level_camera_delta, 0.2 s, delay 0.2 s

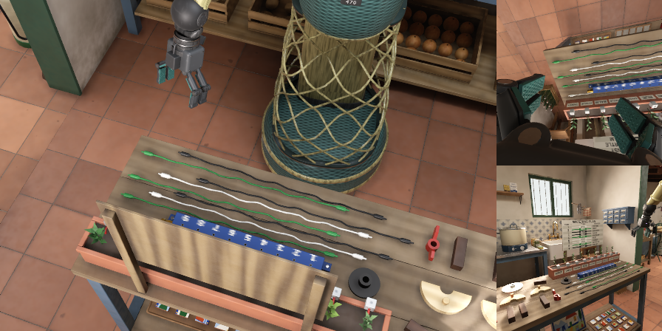R -176 1192 950, -17 95 -26, 71 -7 -70, 112. Base. Camera 2308, 0 85 52, 100 0 0

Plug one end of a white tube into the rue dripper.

R553544449474534489500 B500500500
